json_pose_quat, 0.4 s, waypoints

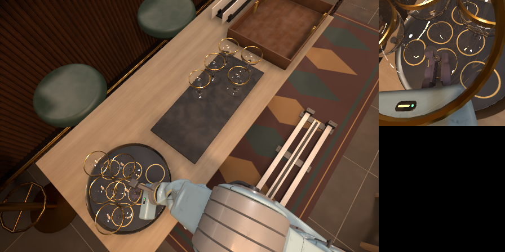R 579 195 57, 70 50 -51, 58 -82 -1, 9. Base. Camera 393 73 731, 28 -25 -93, -76 -65 -5
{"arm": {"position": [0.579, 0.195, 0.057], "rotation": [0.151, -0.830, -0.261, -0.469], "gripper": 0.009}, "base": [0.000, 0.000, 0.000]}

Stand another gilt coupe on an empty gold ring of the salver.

{"arm": {"position": [0.579, 0.195, 0.045], "gripper": 0.000}}
